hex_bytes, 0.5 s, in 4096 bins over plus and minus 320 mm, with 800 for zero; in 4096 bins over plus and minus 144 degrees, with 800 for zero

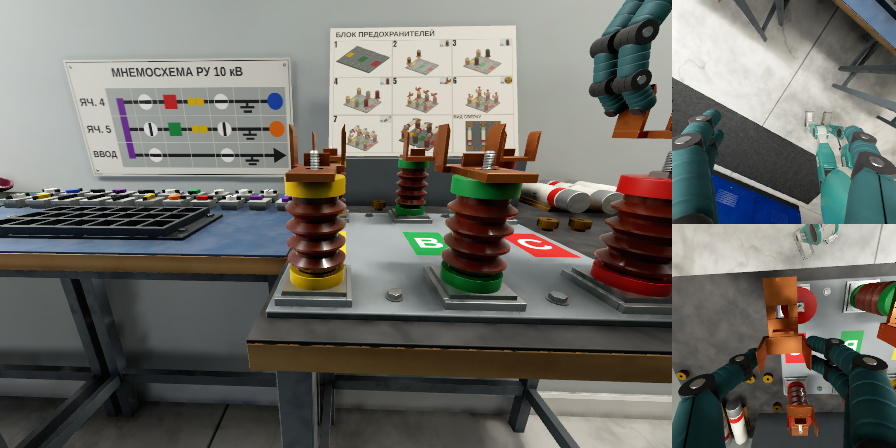R 296 -41 258, 2 100 2, -100 2 4, 45, tips 0 -31 145, 12 31 146, -12 31 146. L -535 -155 60, 0 100 -1, 89 0 46, 126, tips 0 75 145, 12 -74 147, -12 -74 147. Base. Camera 143, 0 30 96, 100 0 0

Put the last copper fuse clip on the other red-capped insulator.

7FD85E8137FE810801C14800800800800800800800800800800800800800800800000800800800800800800800800800800800800
